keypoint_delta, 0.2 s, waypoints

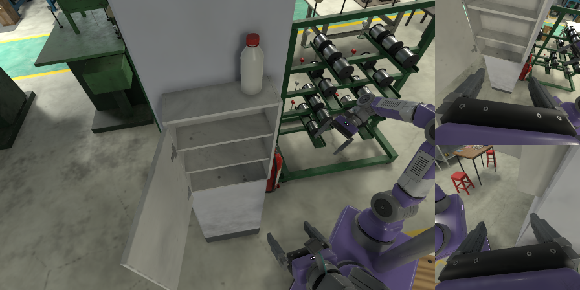R 391 855 632, -72 54 -44, -60 -18 78, 94. L 132 655 200, -28 52 81, 96 7 29, 94. Camera 2168, -7 79 61, 100 8 0

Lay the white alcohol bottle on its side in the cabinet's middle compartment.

R500491500 L500491500
